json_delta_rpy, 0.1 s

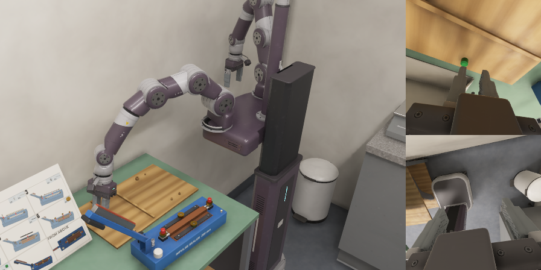R 304 -278 253, 0 0 -100, 0 -100 0, 94. L 204 680 71, -7 23 -97, -97 -24 2, 25. Base. Camera -788 1408 1127, 51 -69 -51, -78 -62 5

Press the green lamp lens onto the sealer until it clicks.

{"right": {"position": {"x": 0.3, "y": 0.1, "z": -0.1}}, "left": {"position": {"x": 3.2, "y": 3.3, "z": -1.3}, "rotation": {"roll": -0.1, "pitch": 0.3, "yaw": -0.4}}}
